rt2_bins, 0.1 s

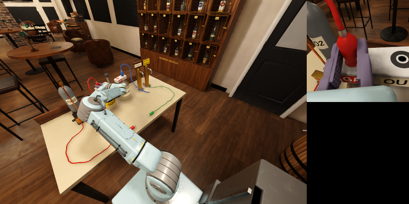R 799 -90 1015, 91 41 2, 41 -91 -1, 21. Base. Camera -3 125 1468, 52 -54 -66, -72 -70 0

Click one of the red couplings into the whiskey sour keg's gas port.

0 128 128 131 128 128 128 255 128 128 128
